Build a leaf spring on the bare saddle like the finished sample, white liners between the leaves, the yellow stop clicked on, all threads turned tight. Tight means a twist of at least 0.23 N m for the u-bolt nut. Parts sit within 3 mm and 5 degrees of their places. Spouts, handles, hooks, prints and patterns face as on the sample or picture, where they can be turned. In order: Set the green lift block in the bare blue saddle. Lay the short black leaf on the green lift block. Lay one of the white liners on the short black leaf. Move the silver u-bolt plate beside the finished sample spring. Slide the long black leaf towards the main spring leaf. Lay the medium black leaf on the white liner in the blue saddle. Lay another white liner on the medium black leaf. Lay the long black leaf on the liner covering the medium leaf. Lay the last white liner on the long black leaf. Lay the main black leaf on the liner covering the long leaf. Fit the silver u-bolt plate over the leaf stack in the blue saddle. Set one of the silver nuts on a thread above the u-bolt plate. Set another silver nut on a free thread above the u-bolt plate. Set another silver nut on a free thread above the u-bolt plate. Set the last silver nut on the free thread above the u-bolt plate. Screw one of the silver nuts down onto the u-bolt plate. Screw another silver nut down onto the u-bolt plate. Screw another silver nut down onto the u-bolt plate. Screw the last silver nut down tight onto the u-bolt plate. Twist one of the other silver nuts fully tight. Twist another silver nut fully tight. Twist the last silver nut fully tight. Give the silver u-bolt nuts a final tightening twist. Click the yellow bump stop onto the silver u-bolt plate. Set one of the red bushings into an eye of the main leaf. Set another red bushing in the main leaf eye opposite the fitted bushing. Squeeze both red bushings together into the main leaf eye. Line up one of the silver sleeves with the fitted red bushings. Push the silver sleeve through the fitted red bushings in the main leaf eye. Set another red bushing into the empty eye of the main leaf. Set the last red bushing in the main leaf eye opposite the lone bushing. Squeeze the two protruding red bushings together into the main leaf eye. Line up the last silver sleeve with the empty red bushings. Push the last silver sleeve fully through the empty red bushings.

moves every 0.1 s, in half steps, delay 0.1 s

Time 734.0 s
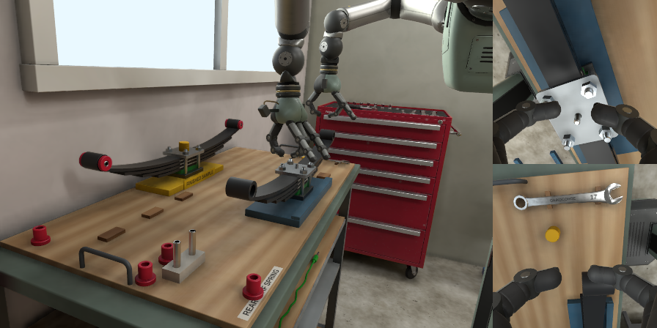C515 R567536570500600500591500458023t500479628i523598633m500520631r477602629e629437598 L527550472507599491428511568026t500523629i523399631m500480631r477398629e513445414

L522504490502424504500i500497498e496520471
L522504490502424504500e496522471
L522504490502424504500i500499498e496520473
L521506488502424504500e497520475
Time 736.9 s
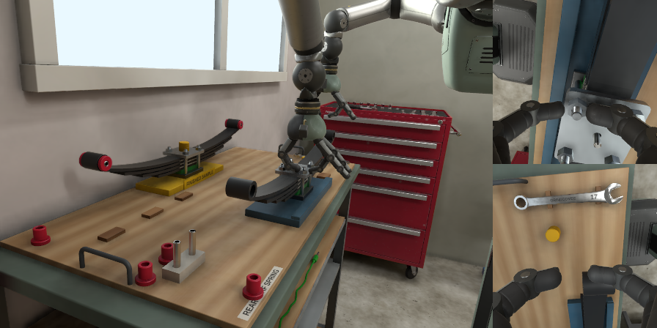C515 R567536570500600500591500458023t500479628i523598633m500520631r477602629e629437598 L536559468505600498405505531017t500519629i523399630m500484631r477398629e512454408

Lm500505500
Lt500500499m500501499
Lt500491496i500501500m500513492r500503503
Lt500483490i500503503m500524482r500505504
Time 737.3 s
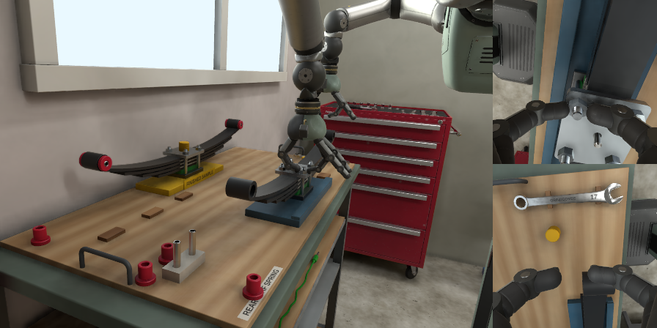C515 R567536570500600500591500458023t500479628i523598633m500520631r477602629e629437598 L537559468505600498405505531015t500520629i523399630m500487631r477398629e512454408

Lt500479486i500506505m500529475r500506505
L500498500500508500500i500506505r500506505
L500498500500522500500t500478486i500507505m500531475r500506505
L502498499502532499500r500507505
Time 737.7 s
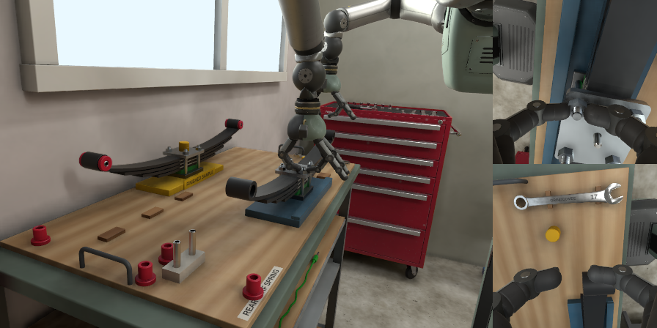C515 R567536570500600500591500458023t500479628i523598633m500520631r477602629e629437598 L536559468505600498407505535011t500517628i523405636m500488630r477404635e512453408

L502500499502536499500i500504503r500507504e501492506
L502500499500538500500t500479485m500532473r500507504
L502500499498538501500i500499499r500507504
L502500499500528500500r500507504
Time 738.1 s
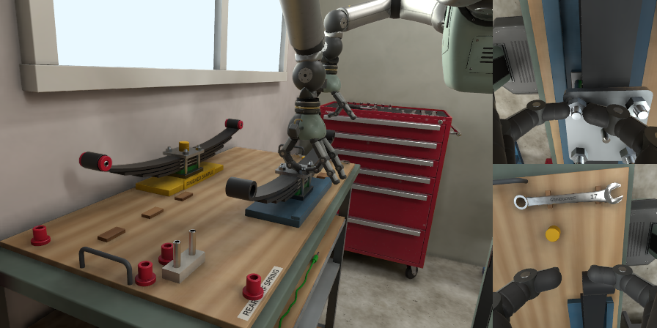C515 R567536570500600500591500458023t500479628i523598633m500520631r477602629e629437598 L536559468504600497420505559011t500516629i523411640m500488630r477413640e512451410

Lr500507504
L502500499500504500500i500503502r500506503
hold
hold
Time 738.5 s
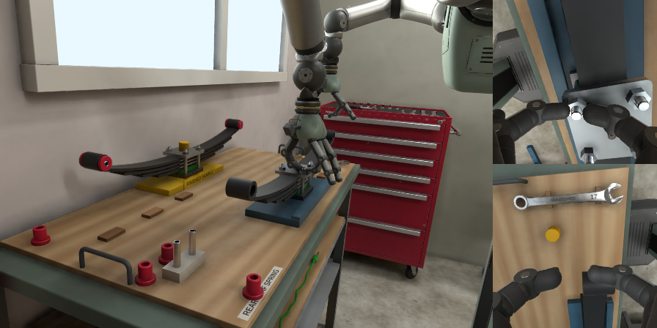C515 R567536570500600500591500458023t500479628i523598633m500520631r477602629e629437598 L536559468504600497425505566011t500516629i523412641m500488631r477420644e512451410

L502500499500514500500
L502500499500528500500i500499499r500501500
L502500499500532500500
L502500499500530500500i500500499
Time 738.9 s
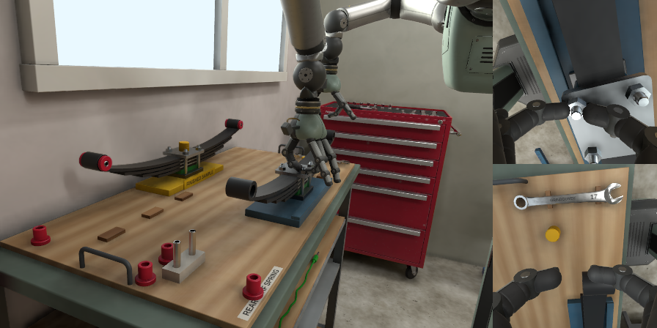C515 R567536570500600500591500458023t500479628i523598633m500520631r477602629e629437598 L536559468503600496435505576011t500516629i523414642m500488631r477422645e512451411

L502500499500520500500i500502501
Li500504502
Li500505503
hold
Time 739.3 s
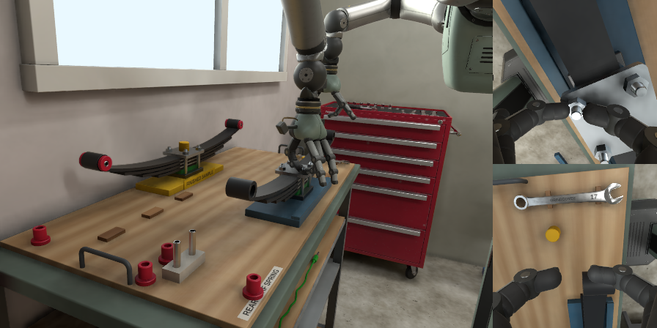C515 R567536570500600500591500458023t500479628i523598633m500520631r477602629e629437598 L536559468503600496443505582011t500516629i523416643m500488631r477422645e512450411

Lt500484489i500502501m500526481
Lt500494497i500499499m500510495
Lt500501500i500497498m500501500
Lm500499500
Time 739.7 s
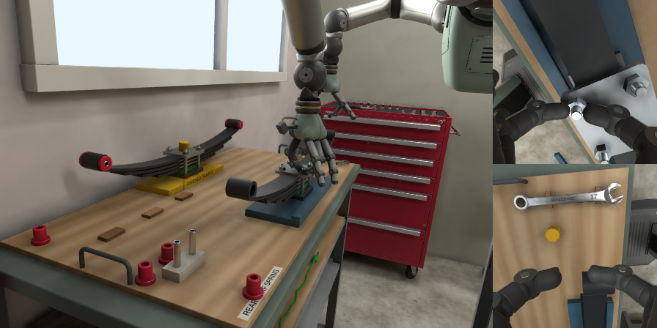C515 R567536570500600500591500458023t500479628i523598633m500520631r477602629e629437598 L536558468503600496444505582012t500517629i523418643m500488631r477422645e512450411

Lt500501500
Lt500501500m500499500
Lt500504500m500498500
Lt500507500i500494497m500493500r500492496
Li500488493m500492499r500484491
Li500487491m500495499r500483491
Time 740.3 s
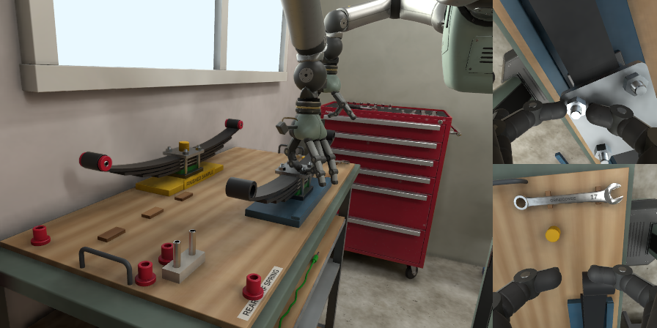C515 R567536570500600500591500458023t500479628i523598633m500520631r477602629e629437598 L536559468503600496444505583022t500522629i523413641m500482631r477418643e512450411

Li500491493m500498500r500488492
Lr500490492
L501498497500494500500t500500501r500493494
L501500497500470500500t500499500i500495496m500501500e499504494
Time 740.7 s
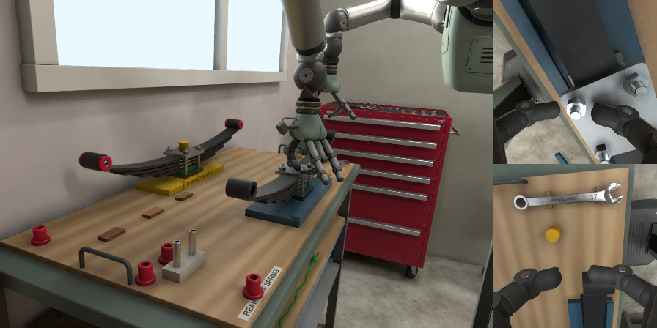C515 R567536570500600500591500458023t500479628i523598633m500520631r477602629e629437598 L536559468503600496443505582028t500525629i523406636m500479631r477402633e512450411

L502500499500442500500t500498500r500497498
L502498499501428502500t500498500
L501498497503426501500i500496497e500512485
L503500497502426499500i500496497
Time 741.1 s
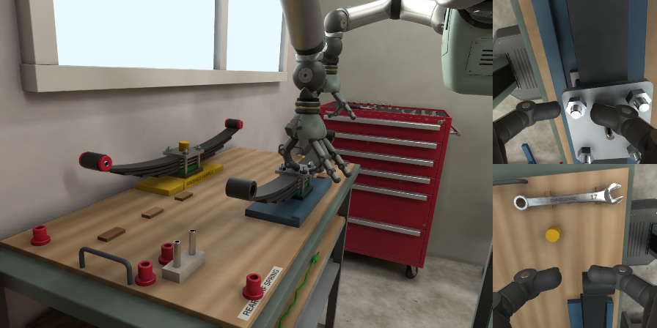C515 R567536570500600500591500458023t500479628i523598633m500520631r477602629e629437598 L536559469504600498414505551026t500523629i523403634m500480631r477397629e512453408

L499500498500426500500i500496497
L499500498500428500500i500496496
L501500497500432500500i500497497e500506491
L502498499500458500500
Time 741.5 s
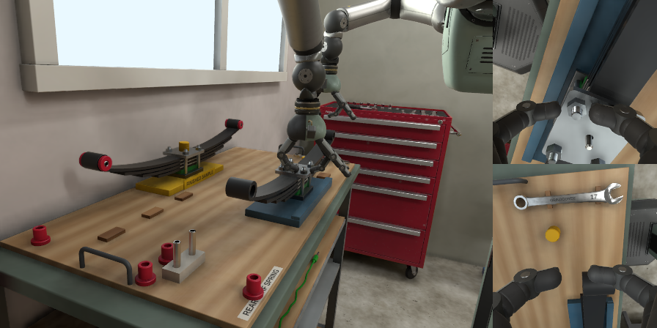C515 R566536570500600500591500458023t500479628i523598633m500520631r477602629e629437598 L536559468505600500400505498025t500522629i523399631m500480631r477398629e512455406

L502498499500486500500
hold
hold
L501500497501504502500
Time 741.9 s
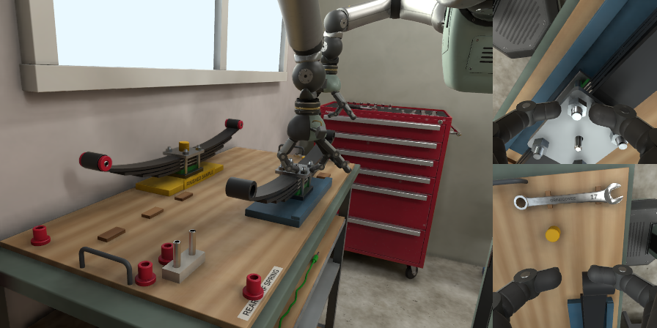C515 R567536570500600500591500458023t500479628i523598633m500520631r477602629e629437598 L536559469505600500401505485025t500522629i523397629m500480631r477398629e512455406

L501498497501506502500t500498500m500502500
Lt500495500m500505500
Lm500505500
L502500499t500496500m500505500
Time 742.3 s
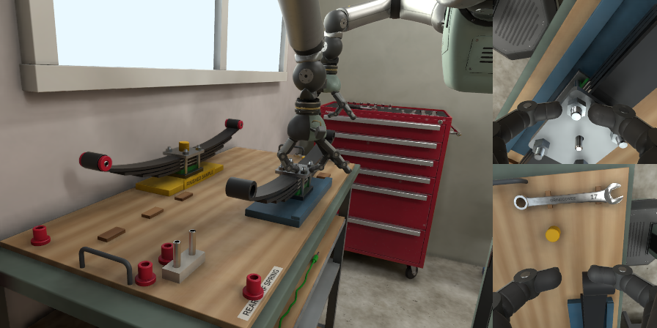C515 R567536570500600500591500458023t500479628i523598633m500520631r477602629e629437598 L536559468504600501401504488020t500520629i523397629m500482631r477398629e512455406

Lt500497500m500505500
Lt500502500m500505500
Lt500501500m500501500
Lt500493495i500503503m500512492r500501501
Lt500484490i500506505m500523482r500504504
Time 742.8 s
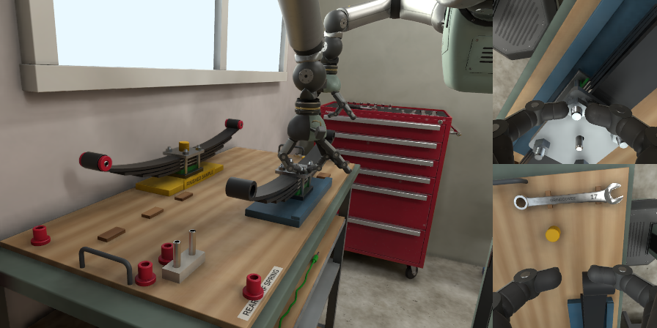C515 R567536570500600500591500458023t500479628i523598633m500520631r477602629e629437598 L536559469504600501401504488015t500519629i523397629m500487631r477398630e512455406

Lt500479486m500529475r500507506
L501498497500502500500i500506505r500507506
L501498497500512500500t500479486i500506505m500530476r500507505
L501498497500522500500i500507505m500531475r500507505
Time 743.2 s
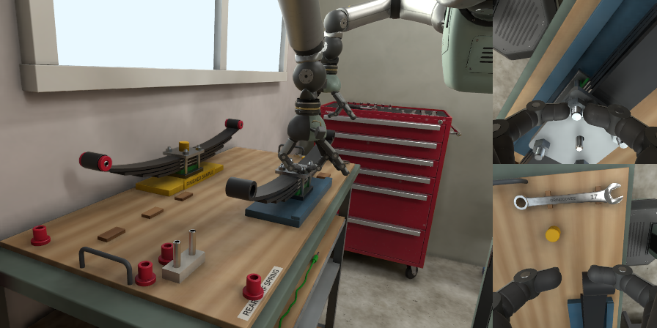C515 R567536570500600500591500458023t500479628i523598633m500520631r477602629e629437598 L536559469504600500401504490011t500517628i523404635m500488630r477404635e512455406

L501500497500526500500i500507505
L501500497500528500500t500479485m500531474r500506504
L501500497499530498500i500505503r500505503
L501500497499528498500
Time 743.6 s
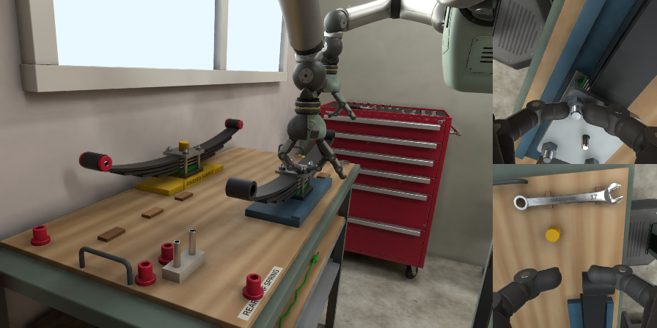C515 R567536570500600500591500458023t500479628i523598633m500520631r477602629e629437598 L536559468504600500400504508011t500516629i523411640m500488630r477411640e512454407

L503500497500518500500r500503502
Li500503502m500532473r500503502
hold
Lr500501500
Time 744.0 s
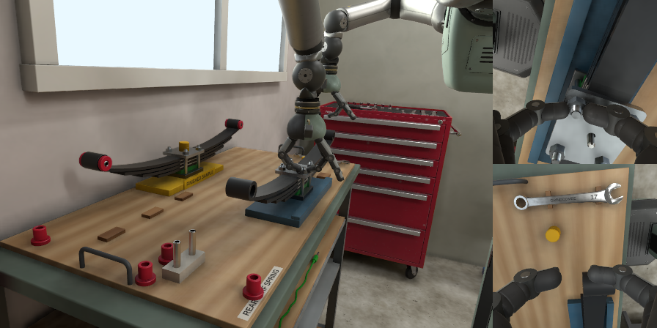C515 R567536570500600500591500458023t500479628i523598633m500520631r477602629e629437598 L536558469505600499402505518012t500516629i523415642m500487631r477415643e512454407

L503500497500504500500i500500499r500499499
L501500497500514500500i500499499r500500499
L501500497500524500500i500500499r500502501
L503502497500526500500i500503502r500504502
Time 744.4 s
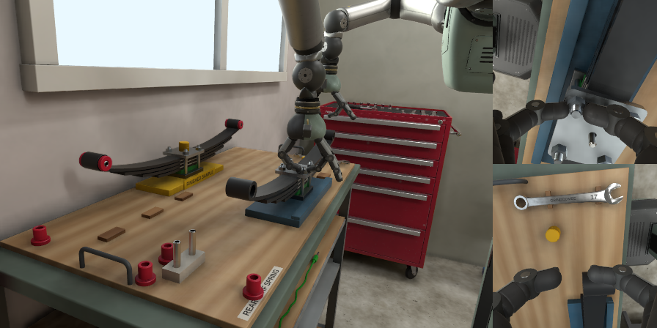C515 R567536570500600500591500458023t500479628i523598633m500520631r477602629e629437598 L536558469504600499403505526012t500517629i523416642m500487631r477417643e512453408

L502502495500526500500
L502502495500518500500i500504502m500532472r500503501
Li500501500
Lr500502501
